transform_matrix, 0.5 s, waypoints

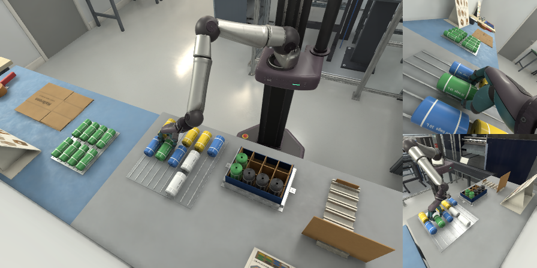R 535 -408 43, 20 -14 -97, -10 -99 12, 41, tips 15 20 124, 23 75 126, 6 76 125, -10 41 57, -22 41 52. Base. Camera 1073 85 955, -55 -31 -78, -37 92 -11
matrix: 0.975 -0.105 0.196 0.535 -0.077 -0.987 -0.143 -0.408 0.208 0.125 -0.970 0.043; gripper: 0.041; thumb: 0.015 0.020 0.124; index: 0.023 0.075 0.126; middle: 0.006 0.076 0.125; ring: -0.010 0.041 0.057; little: -0.022 0.041 0.052
base: 0.000 0.000 0.000

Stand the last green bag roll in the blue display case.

matrix: 0.954 0.262 0.144 0.535 0.299 -0.866 -0.401 -0.355 0.020 0.426 -0.905 0.117; gripper: 0.026; thumb: 0.018 0.054 0.113; index: 0.022 0.057 0.122; middle: 0.005 0.058 0.119; ring: -0.011 0.043 0.056; little: -0.022 0.042 0.051
base: 0.000 0.000 0.001
